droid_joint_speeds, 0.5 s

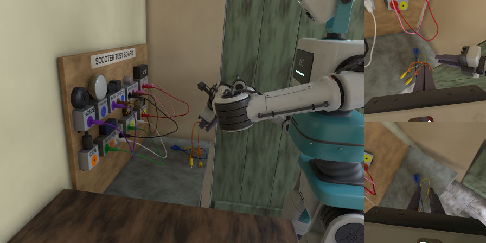R joints -2 19 12 125 23 -91 66, 459 -342 863, 55 1 -83, -75 -43 -50, 26. L joints 74 8 -91 95 53 -48 74, 458 -198 930, 30 -63 -71, -45 -75 48, 2. Torso joints 391. Base. Camera 372 908 1320, 15 -93 -33, -98 -17 3

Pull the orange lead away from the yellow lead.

[0.00, 0.00, 0.00, 0.00, 0.00, 0.00, 0.00, 0.79, 0.23, -0.14, 0.05, -0.51, 0.50, 0.12, -0.62, 1.00, -0.001, 0.000, 0.000, 0.000]
